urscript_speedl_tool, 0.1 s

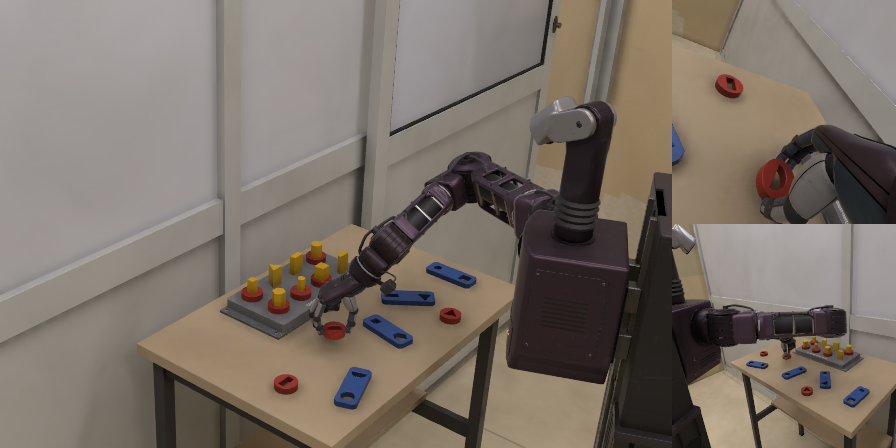R 45 1011 1591, 0 100 1, -100 0 -5, 38, tips 13 14 104, 20 65 106, 5 64 105, -8 34 52, -17 33 47. Base. Camera 1051, 2 44 90, 100 -5 0

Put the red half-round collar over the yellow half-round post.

speedl(in_tool([-0.232, -0.056, -0.091, 0.03, 0.02, -0.79]), a=5)
rq_move(182)
set_thumb([0.000, 0.000, 0.000])
set_index([0.000, 0.000, 0.000])
set_middle([0.000, 0.000, 0.000])
set_ring([0.000, 0.000, 0.000])
set_little([-0.006, 0.000, -0.012])
set_base([0.000, 0.000, 0.00])
